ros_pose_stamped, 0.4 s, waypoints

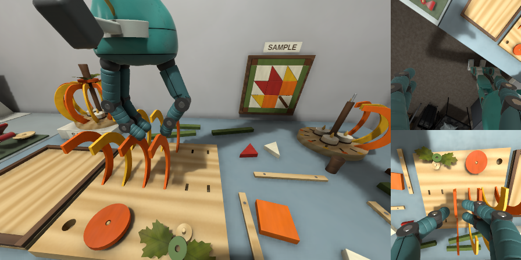R 378 -57 144, 5 -3 -100, 50 87 0, 19, tips 0 -19 145, 12 18 147, -12 18 147. L 299 371 316, 0 0 -100, 0 -100 0, 126, tips 0 75 145, 12 -74 147, -12 -74 147. Base. Head -25 29. Camera 190 -39 235, 79 -37 -48, -43 -90 0
right_pose: {position: {x: 0.3779, y: -0.0565, z: 0.1440}, orientation: {x: 0.257, y: 0.966, z: -0.007, w: 0.028}}
right_gripper: {position: 0.0192}
right_thumb: {thumb_x: 0.0000, thumb_y: -0.0187, thumb_z: 0.1451}
right_index: {index_x: 0.0115, index_y: 0.0176, index_z: 0.1467}
right_middle: {middle_x: -0.0115, middle_y: 0.0177, middle_z: 0.1467}
left_pose: {position: {x: 0.2990, y: 0.3707, z: 0.3165}, orientation: {x: 1.000, y: 0.001, z: 0.002, w: 0.001}}
left_gripper: {position: 0.1261}
left_thumb: {thumb_x: 0.0000, thumb_y: 0.0751, thumb_z: 0.1454}
left_index: {index_x: 0.0115, index_y: -0.0740, index_z: 0.1466}
left_middle: {middle_x: -0.0115, middle_y: -0.0740, middle_z: 0.1466}
base: {forward: 0.0000, left: 0.0000, turn_left: 0.000}
head: {pan: -0.441, tilt: 0.499}

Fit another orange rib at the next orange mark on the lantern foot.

right_pose: {position: {x: 0.3779, y: -0.0565, z: 0.1240}, orientation: {x: 0.258, y: 0.966, z: -0.005, w: 0.028}}
right_gripper: {position: 0.0062}
right_thumb: {thumb_x: 0.0000, thumb_y: -0.0124, thumb_z: 0.1451}
right_index: {index_x: 0.0115, index_y: 0.0100, index_z: 0.1467}
right_middle: {middle_x: -0.0115, middle_y: 0.0100, middle_z: 0.1467}
left_pose: {position: {x: 0.2995, y: 0.3710, z: 0.3166}, orientation: {x: 1.000, y: 0.001, z: 0.002, w: 0.001}}
base: {forward: 0.0003, left: 0.0004, turn_left: 0.000}
